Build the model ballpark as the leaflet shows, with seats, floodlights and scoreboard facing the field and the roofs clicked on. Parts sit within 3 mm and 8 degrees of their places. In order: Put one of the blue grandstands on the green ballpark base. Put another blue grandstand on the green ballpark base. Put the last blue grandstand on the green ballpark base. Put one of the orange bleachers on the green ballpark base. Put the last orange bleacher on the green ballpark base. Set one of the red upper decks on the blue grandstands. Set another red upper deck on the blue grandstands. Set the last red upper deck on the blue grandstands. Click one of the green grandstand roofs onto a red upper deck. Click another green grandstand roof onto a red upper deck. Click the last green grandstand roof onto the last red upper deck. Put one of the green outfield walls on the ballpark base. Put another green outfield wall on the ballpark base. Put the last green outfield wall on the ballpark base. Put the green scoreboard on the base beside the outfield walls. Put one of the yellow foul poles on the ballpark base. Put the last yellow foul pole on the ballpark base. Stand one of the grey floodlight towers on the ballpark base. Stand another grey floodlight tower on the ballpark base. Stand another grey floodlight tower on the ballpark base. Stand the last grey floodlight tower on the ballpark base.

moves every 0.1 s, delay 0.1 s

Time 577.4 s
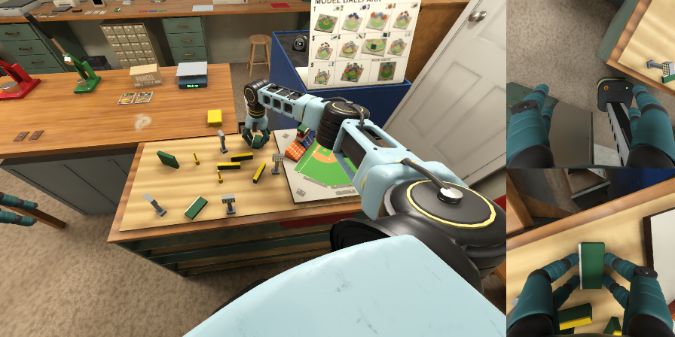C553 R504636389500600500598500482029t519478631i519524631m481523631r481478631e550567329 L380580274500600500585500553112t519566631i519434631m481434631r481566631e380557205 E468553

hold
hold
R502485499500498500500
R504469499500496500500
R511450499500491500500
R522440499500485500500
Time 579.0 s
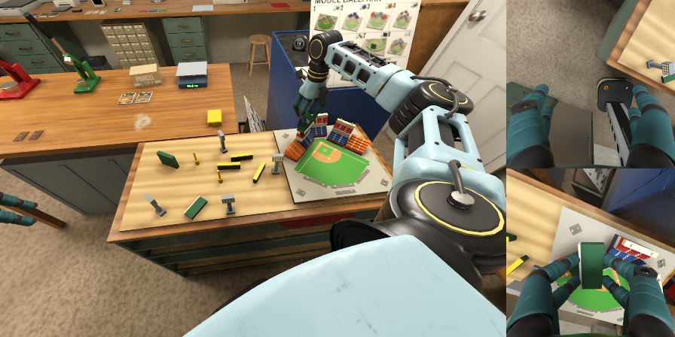C553 R552604390500600500585500553029t519479631i519524631m481523631r481478631e585553320 L380580274500600500585500553112t519566631i519434631m481434631r481566631e380557205 E468553

R578502500500476500500
R570504500500480499500
R558506499500485499500
R544508499500490499500
R527506499500494499500
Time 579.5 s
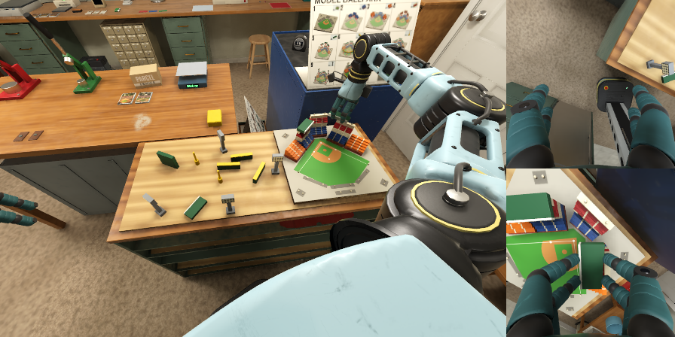C553 R585606390499600499562501579029t519479631i519524631m481523631r481478631e593552314 L380580274500600500585500553112t519566631i519434631m481434631r481566631e379557205 E468553

hold
hold
hold
hold
hold
hold
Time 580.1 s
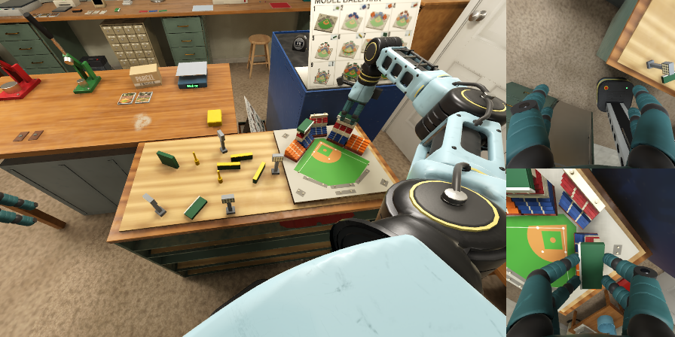C553 R590607390500600499559501581029t519479631i519524631m481523631r481478631e593552314 L380580274500600500585500553112t519566631i519434631m481434631r481566631e379557205 E468553

hold
R499499498
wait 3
R500504499
R500508499501501500500
R500509499
R499508499
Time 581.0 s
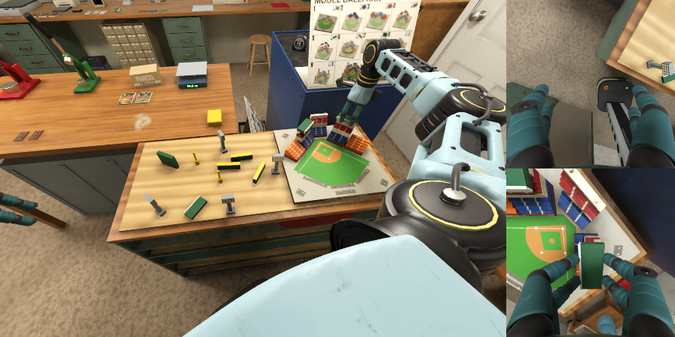C553 R590609391500600500559500581029t519479631i519524631m481523631r481478631e593552314 L380580274500600500585500553112t519566631i519434631m481434631r481566631e379557205 E468553

R499507498
R499507498
R500505498
hold
hold
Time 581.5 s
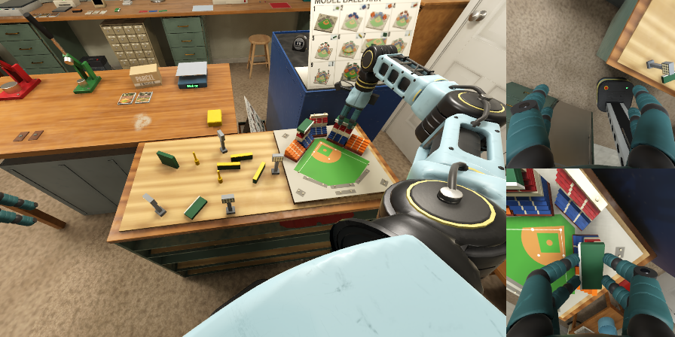C553 R590612391500600500559500580029t519479631i519524631m481523631r481478631e593553314 L380580275500600500585500553112t519566631i519434631m481434631r481566631e379557205 E468553

hold
R500502499t500516494i500474489m500473489r500526489
R500503499t500523490i500464481m500464481r500536481
R500505499t500524490i500463481m500463480
R500507499499500500500r500536481
R500509499i500463481
R500511499
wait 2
